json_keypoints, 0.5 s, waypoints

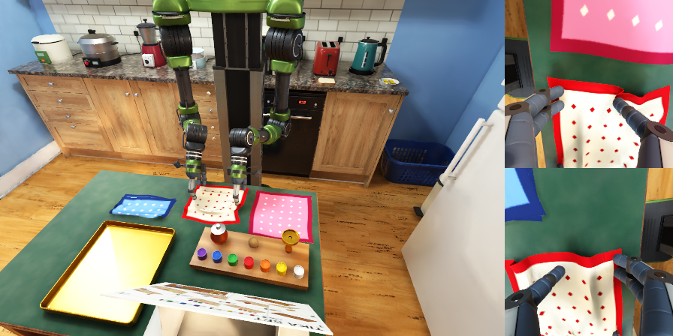R 446 -78 819, 4 0 -100, -100 2 -4, 70, tips 0 -44 146, 12 43 147, -12 44 147. L 450 97 819, 4 0 -100, 100 -2 4, 70, tips 0 44 146, 12 -44 146, -12 -43 146. Base. Camera 1143 258 1534, -77 -12 -63, -15 99 0
{"right": {"points": [441.0, -78.8, 939.2, 491.0, -79.2, 821.2, 401.0, -77.7, 817.5], "thumb": [0.0, -43.8, 145.6], "index": [11.5, 42.8, 147.0], "middle": [-11.5, 43.9, 147.0]}, "left": {"points": [445.6, 97.6, 938.5, 495.6, 96.6, 820.4, 405.3, 98.4, 816.8], "thumb": [0.0, 44.1, 145.8], "index": [11.5, -43.6, 146.2], "middle": [-11.5, -43.2, 146.2]}, "base": [0.0, 0.0, 0.000]}

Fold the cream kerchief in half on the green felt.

{"right": {"points": [432.7, -78.6, 936.6, 484.6, -79.3, 818.7, 390.9, -77.8, 814.8], "thumb": [0.0, -43.7, 145.6], "index": [11.5, 46.0, 146.4], "middle": [-11.5, 46.9, 147.0]}, "left": {"points": [437.0, 97.2, 937.4, 488.6, 96.2, 819.5, 395.5, 98.1, 815.6], "thumb": [0.0, 43.9, 145.9], "index": [11.5, -46.4, 147.2], "middle": [-11.5, -46.4, 146.5]}, "base": [0.0, -0.1, 0.000]}
